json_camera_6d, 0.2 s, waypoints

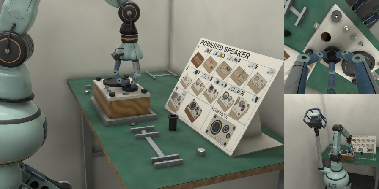R -44 -42 1257, 0 95 32, -50 -28 82, 28, tips 0 -23 146, 18 11 145, -19 11 145. Base. Camera 481, 0 -95 -32
{"arm": {"position": [-0.044, -0.042, 1.257], "rotation": [-0.866, 0.158, -0.474, -0.499, -0.278, 0.821], "gripper": 0.028, "thumb": [0.000, -0.023, 0.146], "index": [0.018, 0.011, 0.145], "middle": [-0.019, 0.011, 0.145]}, "base": [0.000, 0.000, 0.000]}

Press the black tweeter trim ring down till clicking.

{"arm": {"position": [-0.044, -0.031, 1.261], "rotation": [-0.865, 0.167, -0.474, -0.502, -0.283, 0.817], "gripper": 0.035, "thumb": [0.000, -0.026, 0.148], "index": [0.022, 0.012, 0.147], "middle": [-0.022, 0.013, 0.147]}, "base": [0.000, 0.000, 0.000]}
